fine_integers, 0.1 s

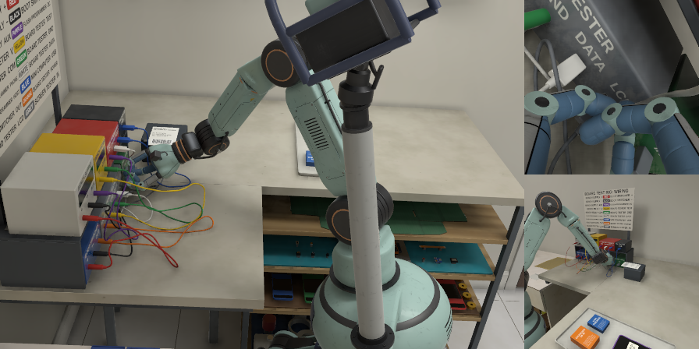R 568 -4 896, 77 45 -45, 61 -73 31, 5, tips 0 -4 131, -13 -10 114, 7 9 128. Base. Camera -117 1117 1683, 24 -83 -51, -95 -31 6
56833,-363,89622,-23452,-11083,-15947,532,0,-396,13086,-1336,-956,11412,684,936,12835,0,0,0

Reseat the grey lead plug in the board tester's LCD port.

56521,-420,89821,-23454,-11098,-15936,2074,0,-1996,13286,1524,846,13193,-1516,1336,13236,-5,2,0
